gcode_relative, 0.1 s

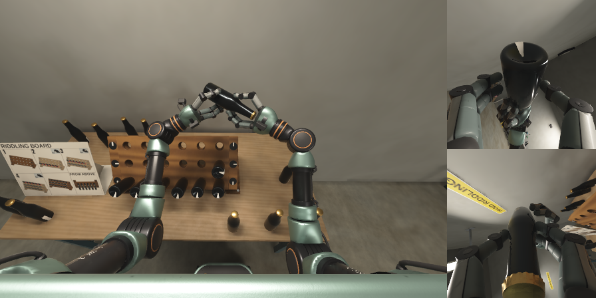R 590 -38 517, 59 80 12, -20 28 -94, 41, tips 0 -29 145, 12 30 147, -12 29 146. L 620 14 518, 38 -86 35, -41 18 89, 61, tips 0 39 145, 12 -39 146, -12 -39 147. Base. Head 0 52. Camera 131 -1 862, 62 0 -79, 0 -100 0

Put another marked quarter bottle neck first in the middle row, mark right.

T1 G91 G1 X0.0 Y0.0 Z0.0 A0.0 B0.0 C0.0 S26.4
T2 G91 G1 X0.5 Y-1.8 Z0.3 A0.0 B0.0 C0.0 S41.2
T2 M100 (thumb) 0.0 -5.1 0.0
T2 M100 (index) 0.0 4.8 0.0
T2 M100 (middle) 0.0 4.6 0.0
